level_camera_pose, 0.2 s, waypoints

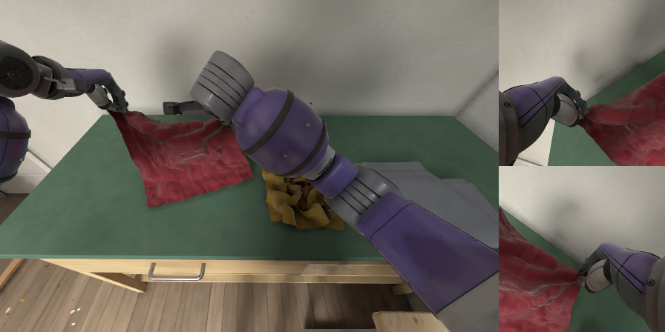R -60 287 398, -1 97 24, -5 -24 97, 0, tips 13 50 121, 22 57 125, 4 54 124, -12 50 121. L -319 256 404, 0 97 24, -1 24 -97, 0, tips 15 -53 119, 24 -53 124, 5 -58 125, -13 -53 122. Base. Head 0 49. Camera 605, 0 75 66, 100 0 0
R485572349499597524495476597000t500500500i500500500m500500500r500500500 L420564351500597524499524403000t500500500i500500500m500500500r500500500 B500500500 E500500

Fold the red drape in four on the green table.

R485567348499596527494473596000t505520489i498482492m500495497 L420558349500596526499526404000t504486492i496513495m500508496
